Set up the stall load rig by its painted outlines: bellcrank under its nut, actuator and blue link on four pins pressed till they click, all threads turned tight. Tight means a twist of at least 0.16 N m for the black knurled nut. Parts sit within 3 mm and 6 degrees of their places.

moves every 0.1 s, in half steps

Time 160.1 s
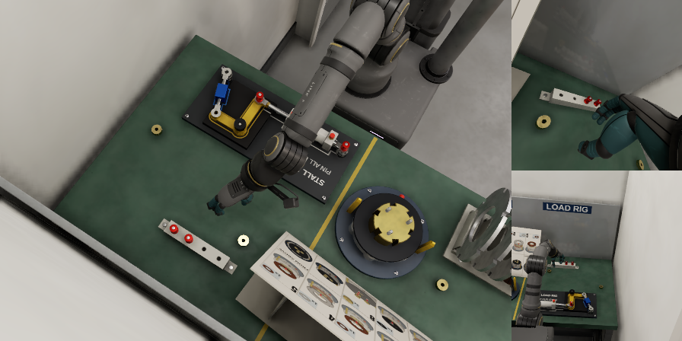C570 R496741314500600500407500463040t513513605i517566605m504566605e563668389

R380510426498466499500
R391522431498470499500
R406534440498474499500
R434542457497482501500
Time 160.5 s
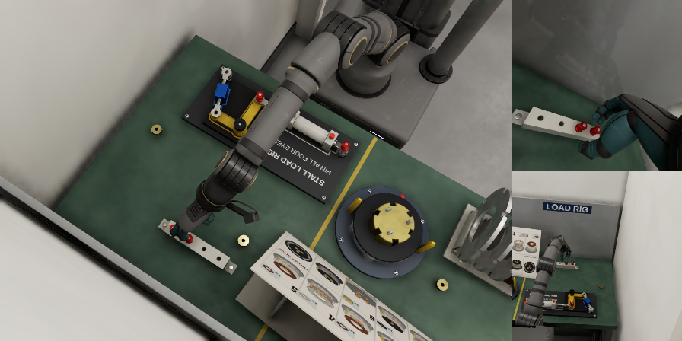C570 R478745302501600500415501448040t513513605i517566605m504566605e547682381

R461542476497488501500
R483530488
hold
hold
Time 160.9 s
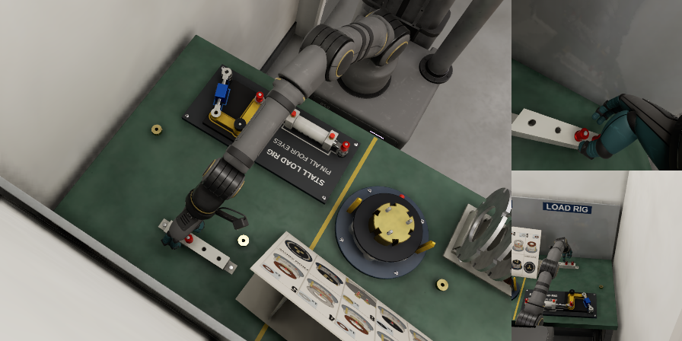C570 R475749300501600499417500445040t513513605i517566605m504566605e543689378

hold
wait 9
R501512503t500505500i500495500m500496500
R502524505502500501500
R502534505t500505500i500495500m500496500
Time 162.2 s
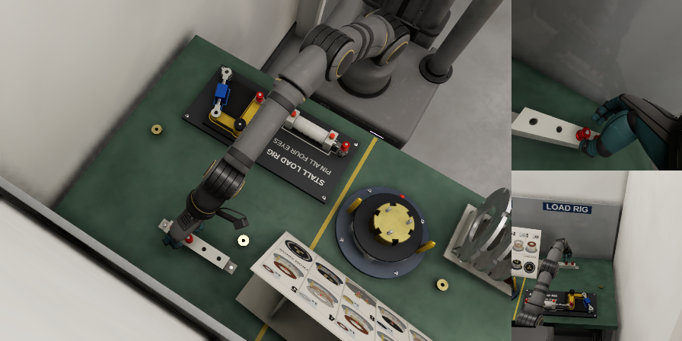C570 R475751300500600500417500445034t513516605i517562605m504563605e543689378

R501534503t500504500i500495500m500496500
R499528502t500504500i500495500m500496500
R500520500t500505500i500495500m500496501
Rt500505500i500494500m500496501
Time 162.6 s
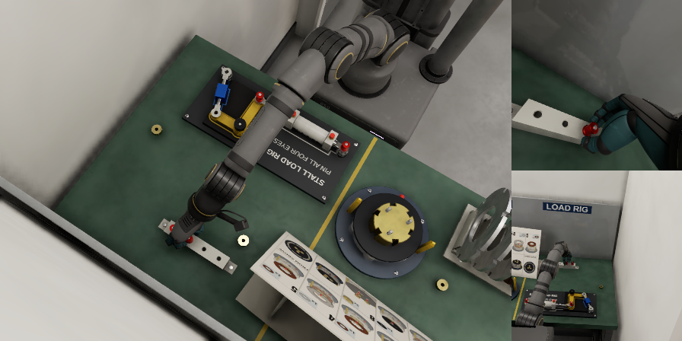C570 R475756301500600500417500445024t513521605i517556605m504558605e543690377

R500504500t500505500i500494500m500495500
Rt500505500i500494500m500494500
Rt500505500i500499500m500494500
Rt500505500m500494500
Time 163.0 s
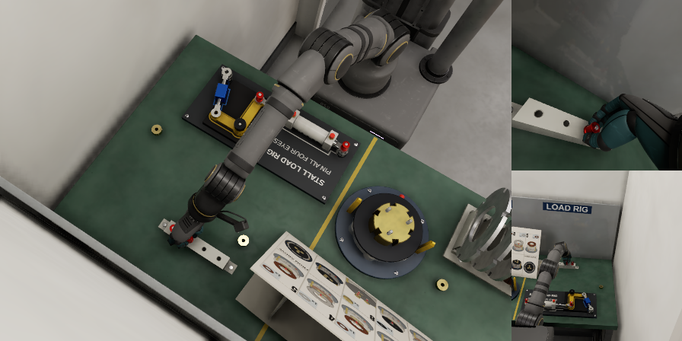C570 R475757301500600500417500445012t513526605i518552606m504552606e542690377

Rm500494500
Rt500501499i500497499m500498499
Rt500507497i500493498m500498498
Rt501512496i500490497m500497498
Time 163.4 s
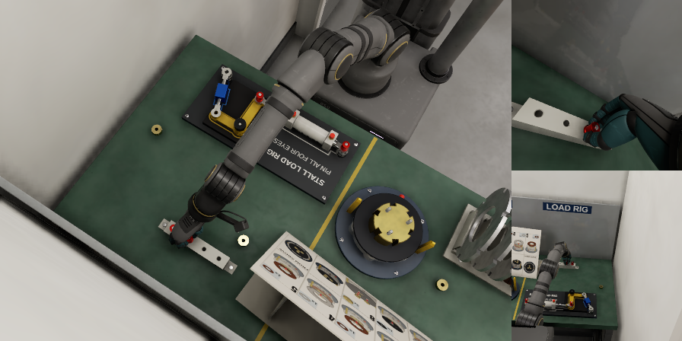C570 R475757301500600500417500445010t513528604i518551606m504549606e542690377

R500496500t501513496m500496498
R500478500
R501454503
R502424514500504500500
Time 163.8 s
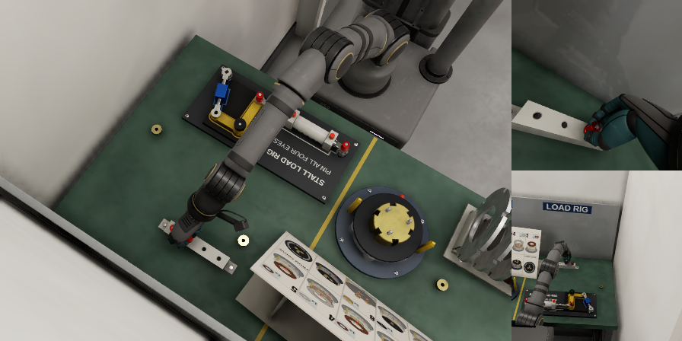C570 R475754301500600500417500445008t513529604i518551606m504549605e543689378

R504406530500508500500
R509406559500516500500
R513424587500522500500e539426559
R518450611500528500500
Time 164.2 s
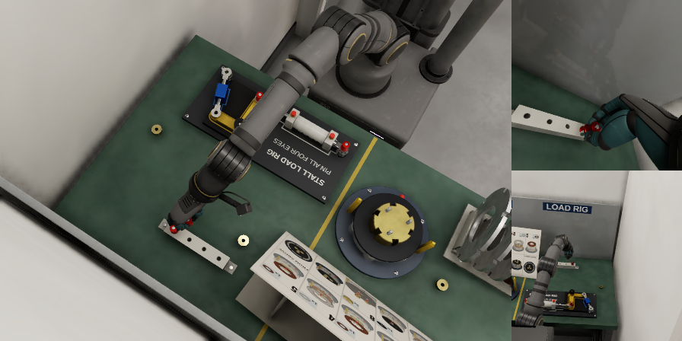C570 R476741307500600500414500450008t513529604i518551606m504549605e548680384

R520472621500532500500t502514496i499490497m500495498
R519488627501534498500t502515495i499489496
R518496629501534498500t503516494i499488495m500494497
R520500630501534498500
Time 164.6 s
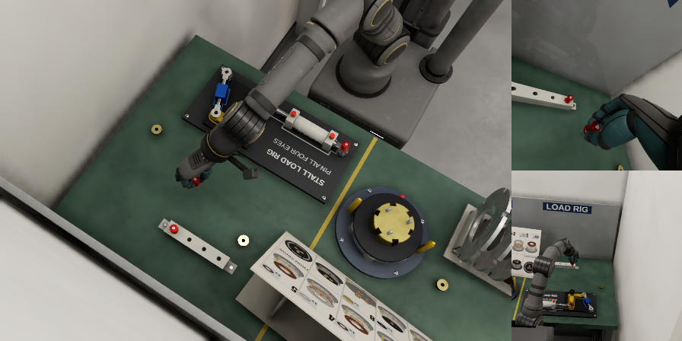C570 R480735330500600499405500469007t513529604i519550605m503549605e558668395

R520500630503534499500
R521500628502534501500
R519500627500534500500
R519504627500534500500
